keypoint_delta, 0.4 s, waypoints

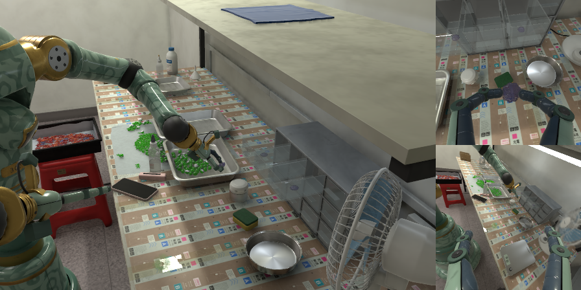R -205 332 464, 28 43 86, 94 -32 -15, 83, tips 0 -49 96, 0 49 97. L 15 551 915, 70 70 13, 13 6 -99, 16, tips 0 16 84, 0 -11 85. Camera 779, 0 47 88, 100 0 0

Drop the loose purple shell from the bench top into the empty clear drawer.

R500500500 L588491543511484530509488500t500495498i500506497
